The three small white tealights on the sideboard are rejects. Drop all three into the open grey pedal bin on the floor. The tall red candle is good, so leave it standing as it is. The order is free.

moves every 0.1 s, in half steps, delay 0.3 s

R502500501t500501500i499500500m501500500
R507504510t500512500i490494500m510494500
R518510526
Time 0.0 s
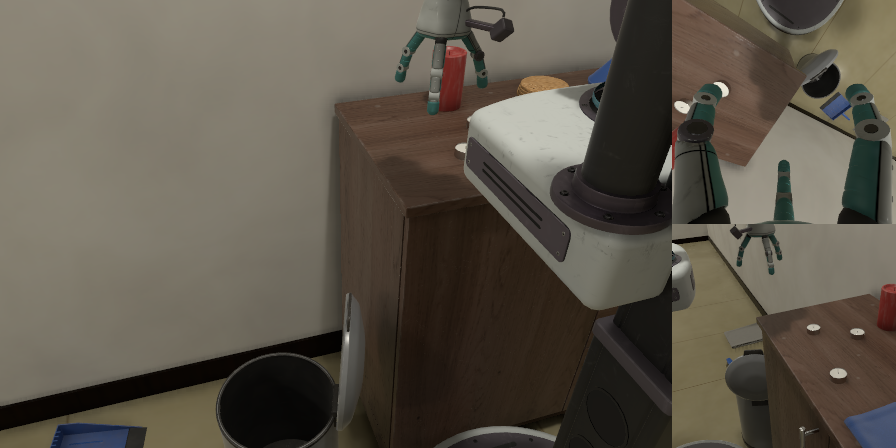C536 R535579441501600499404500471119t500431623i559534623m441534623e555474416

R530520542t500511499i491495499m509495499
R538528557t500507499i491495499m509495499
R544536566t500506500i490494500m510494500
R547542576t500505500i496497500m504497500
R551550577502500501500t500505500i495497500m505497500
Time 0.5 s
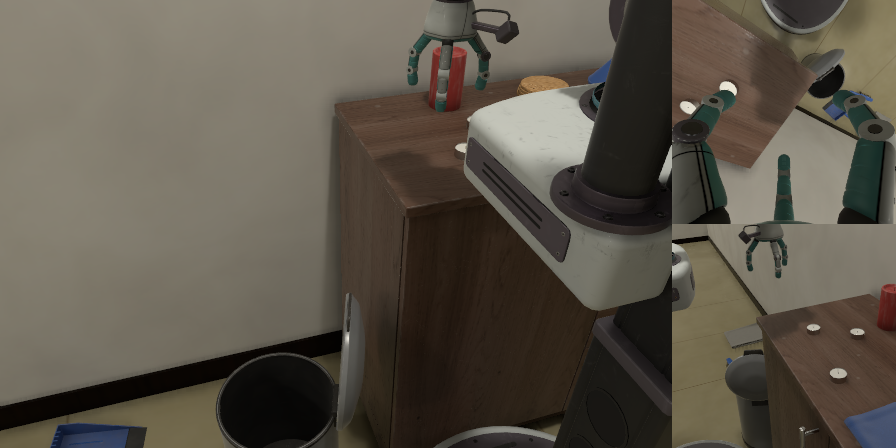C536 R539582448501600499404500471098t500444623i548528623m452528623e556476420

R549558576t500506500
R542562566t500499501i494496500m506496500
R533564551t500508500i482490498m518490498
R524558534t500503500i499500500m501500500
R513550518t500509499i494496499m507496499
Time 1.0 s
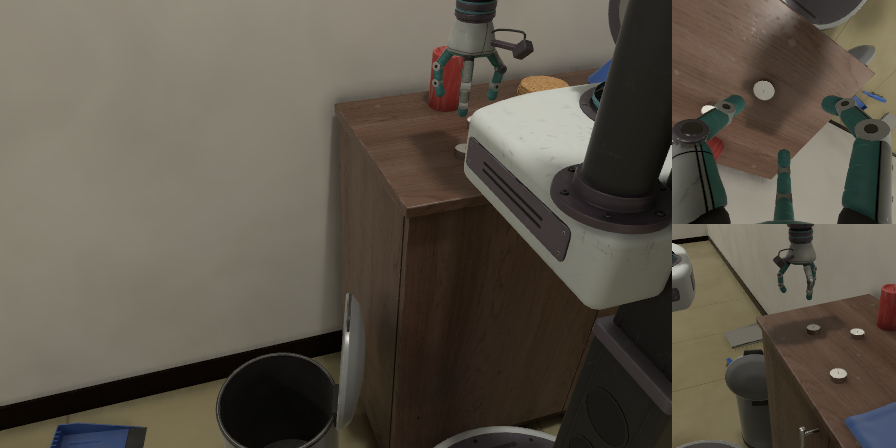C536 R551596467501600499404500471079t500453623i540523623m460523623e561489436

R509532507t500499500i508505501m492505501
R504514501
R502502499502500501500
Ri503502500
Rt500501500i499500500m501500500
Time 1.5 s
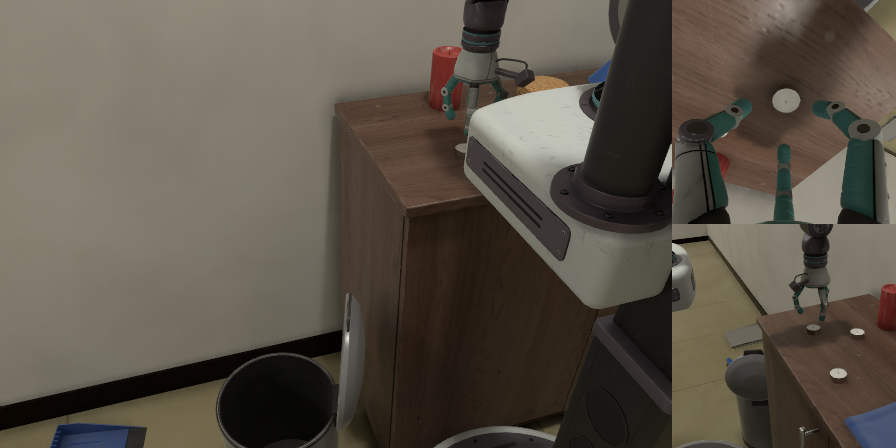C536 R556608474500600499404500471067t500458623i534520623m466519623e563501445

R501512498t500505500i496498500m504498500
R501530496
R502544494t500505500i496498500m504498500
R502548494t500505500i496498500m504498500
R501542496t500505500i496497500m504497500
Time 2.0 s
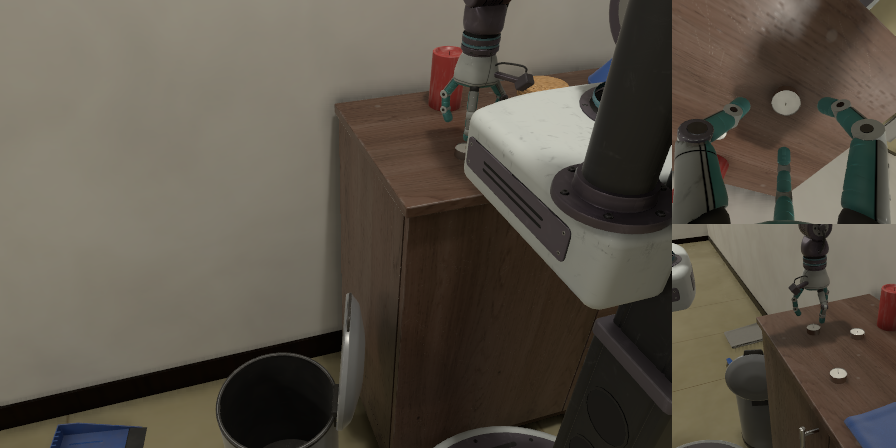C536 R555610473500600500404500471070t500458623i536521624m464521624e563502446

R501532498t500505500i495497500m505497500
R502518499t500505500i495497500m505497500
R502506499t500505500i495497500m505497500
Rt500506500i495497500m505497500
Rt500506500i495497500m505497500
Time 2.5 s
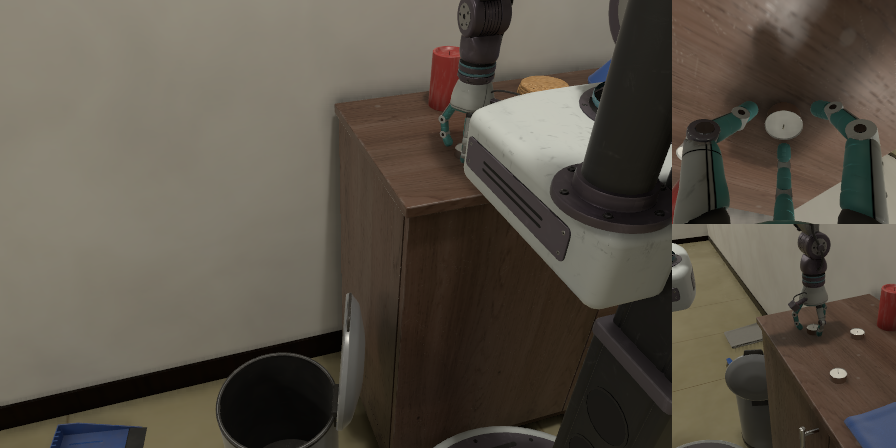C536 R555621473500600500404500471056t500466623i530518624m470518624e562511449

Rt500506500i495497500m505497500
Rt500506500i495497500m505497500
Rt500506500i495497500m505497500
Rt500506500i495497500m505497500
Rt500502499i498499499m502499499
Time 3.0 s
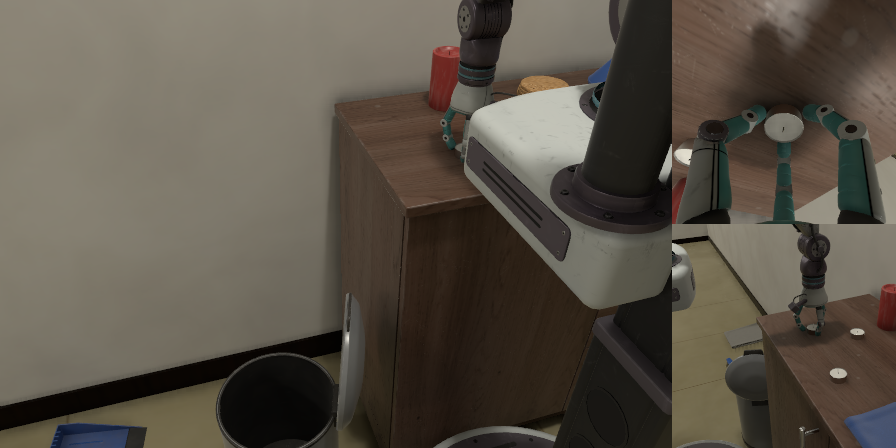C536 R555621473500600500404500471040t500474623i523514624m477513624e562512449

Rt500506498i492496497m508495497
Rt500510496i487493494m514492494
Rt500513494i484491492m516491492
Rt500512495i485491493
hold
hold
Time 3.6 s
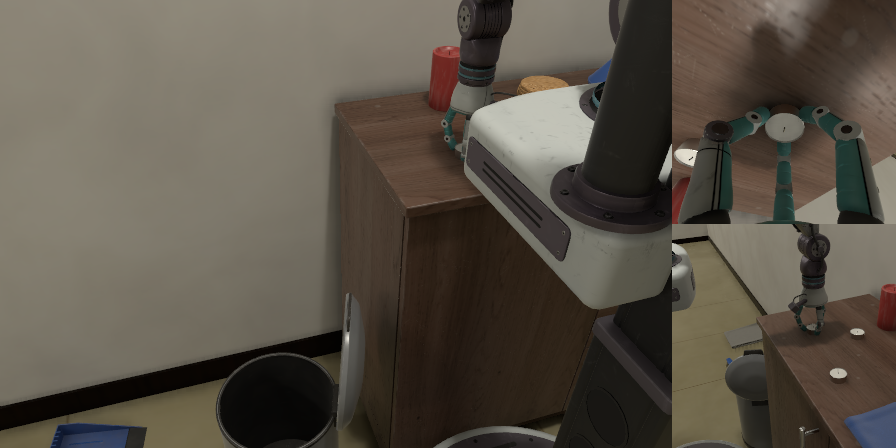C536 R555621473500600500404500471033t500478624i520512623m479512624e562512449

R504498499
hold
hold
R502496499
R501484498
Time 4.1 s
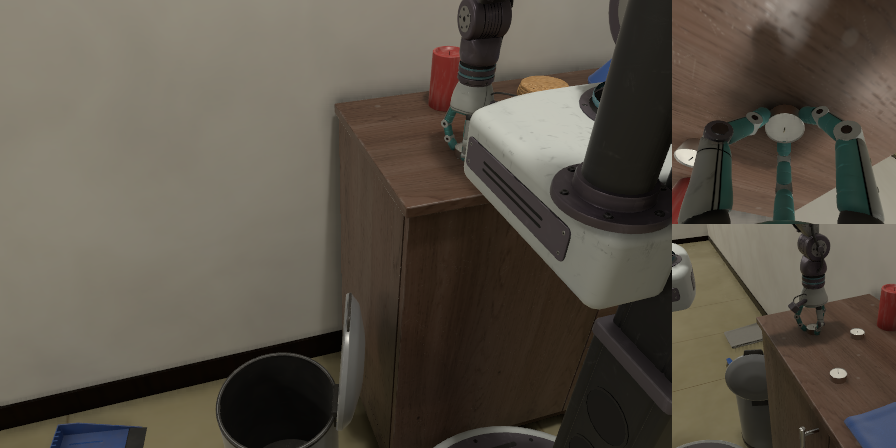C536 R555621473500600500404500471032t500478623i520512623m480512623e562512449

R497468495
R488450492502500501500
R477440485
R456440473502500501500
R434448462
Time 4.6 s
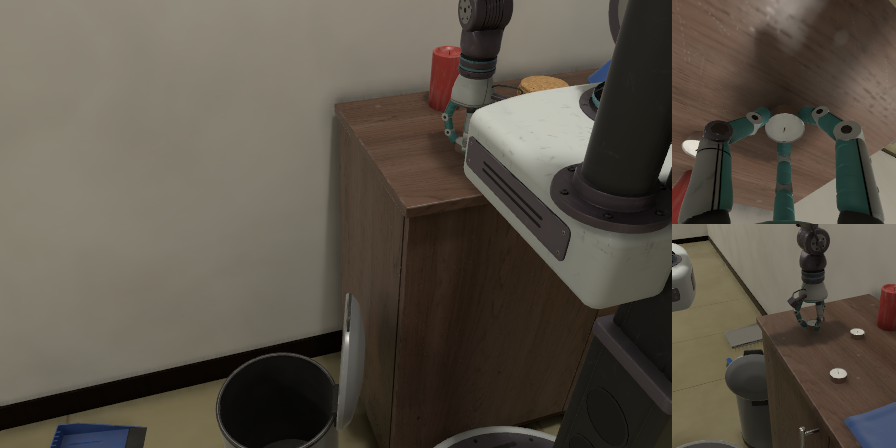C536 R555617472500600500404500471032t500478623i520512623m480512623e562509448

R419462456501500502500
R410476452503500503500
R406490449503500503500
R404498450503500505500
R405504448503500505500
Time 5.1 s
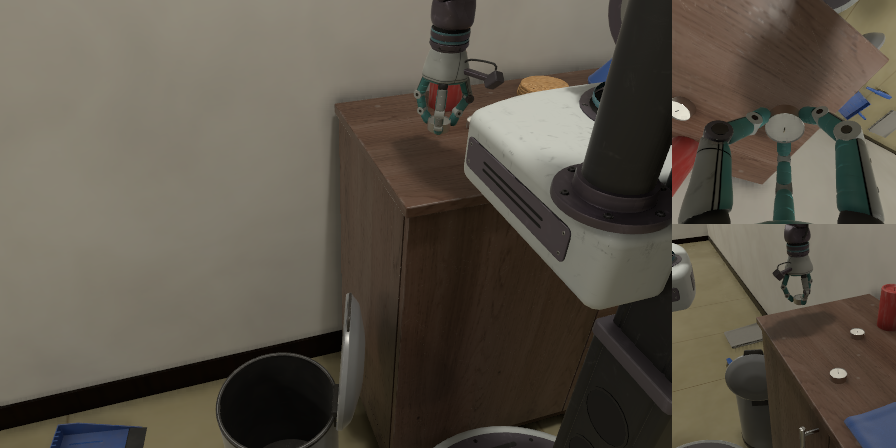C536 R539604464499600502404500471032t500478623i520512623m480512623e554497439

R405506448504500507500
R405510448504500507500
R405514448502500507500
R405520448502500507500
R405524448502500509500
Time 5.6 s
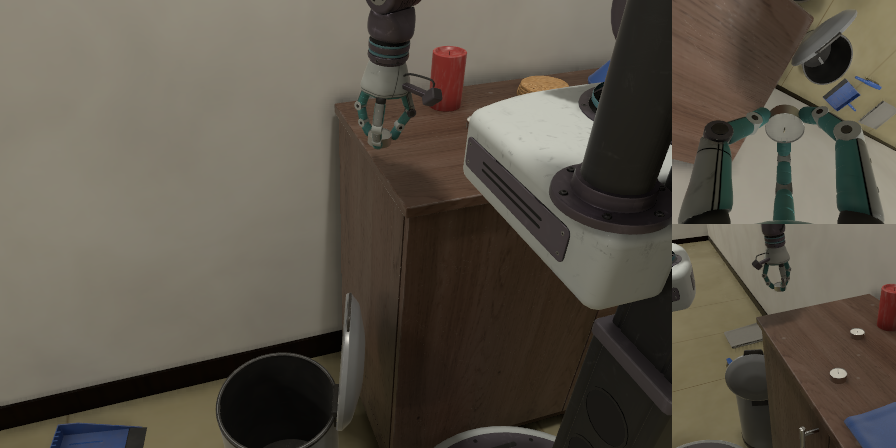C536 R514604451495600506404497471032t500478623i520512623m480512623e538496428

R406532449502500509500
R410538452502500509500
R416548453502500509500
R419558454500500508500
R427570458500500508500
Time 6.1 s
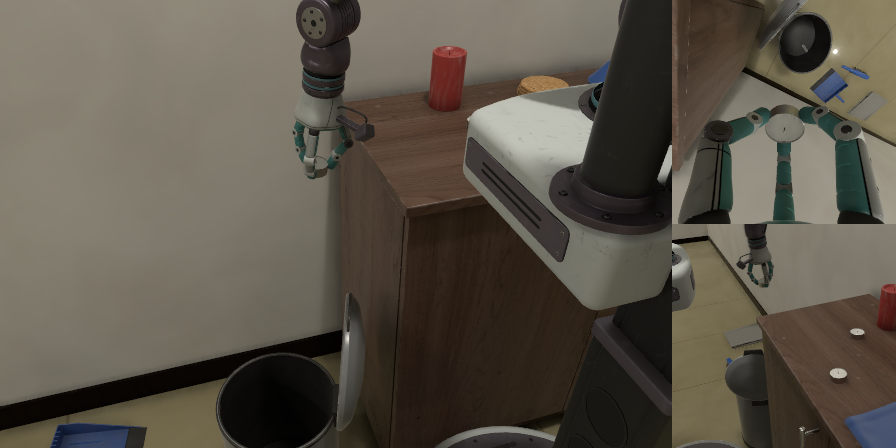C536 R488611438489599507405492471032t500478623i520512623m480512623e524504418

R435578465500500508500
R449588473
R462592479500498506500
R475588485
R486580492501500504500
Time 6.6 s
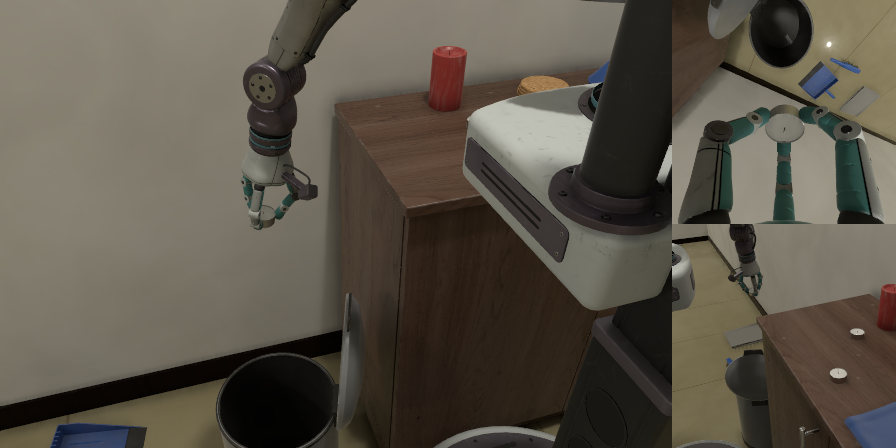C536 R469628428484598507405487471032t500478623i520512623m480512623e513524411

R495564496
R501548498
R502528501
R502510501
hold
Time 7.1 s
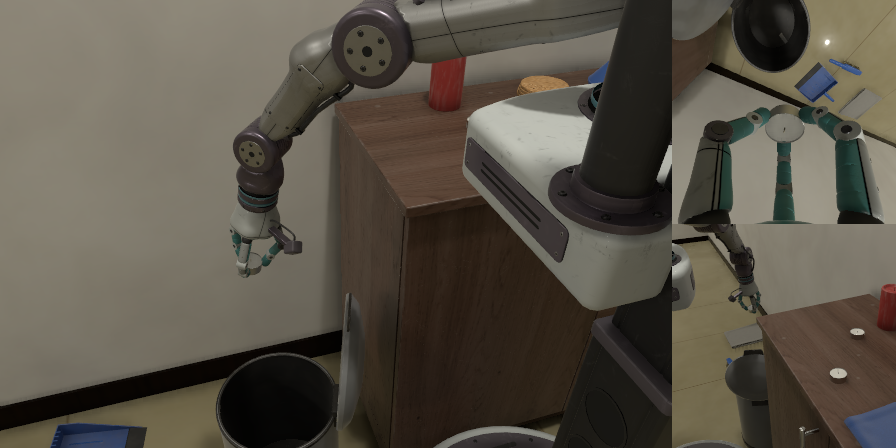C536 R463648425482598507406485470032t500478623i520512623m480512623e513550407

hold
R504500501
R504506501e500508500
R504516501e500518500
R502524501e500528500
R502532501e501536498
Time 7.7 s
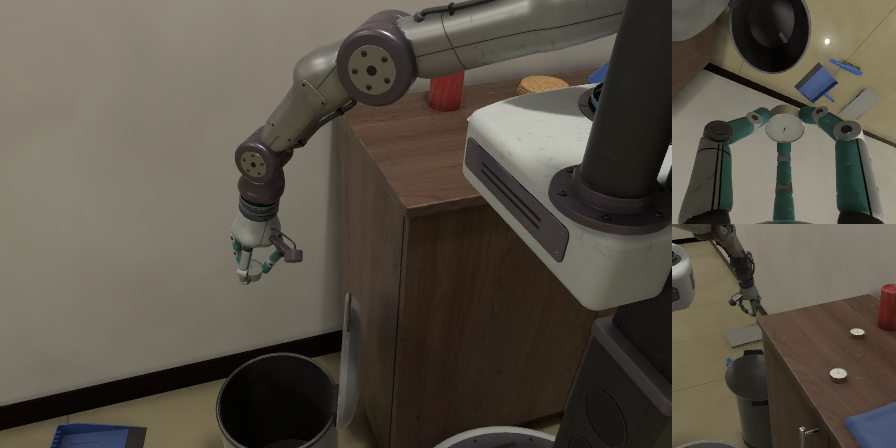C536 R463651425481598507406484470032t500478623i520512623m480512623e514555407

R502540499e501544498
R502548499e502554499
R502554501e505566497
R504556501e507566498
R504548501e502554499
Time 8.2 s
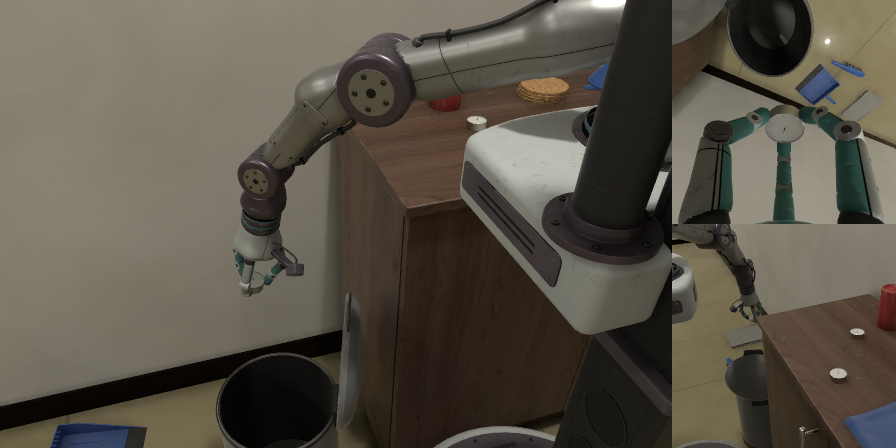C536 R463659425481598507406484470032t500478623i520512623m480512623e514563407

R502542501e500546500
R502540501e500544500
R502542501e500546500
R502542501e500546500
R502544501e500548500
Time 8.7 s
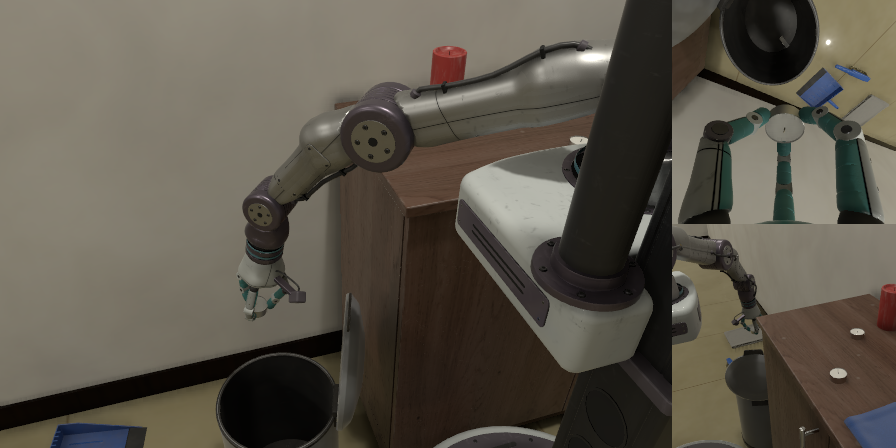C536 R463673425481598507406484470032t500478623i520512623m480512623e514578406

R504544501e500548500
R504544501e502548501
R502544501e502550499
R502544499e502550499
R502540499e501544498
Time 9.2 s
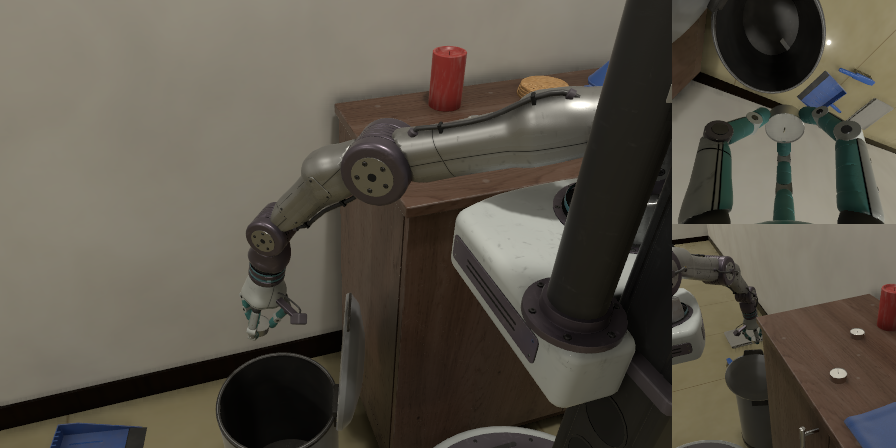C536 R463685425481598507406484470032t500478623i520512623m480512623e514590406

R502536501e500538500
R502538501e500540500
R502542501e500546500
R502544501e502548501
R504544501e500546500
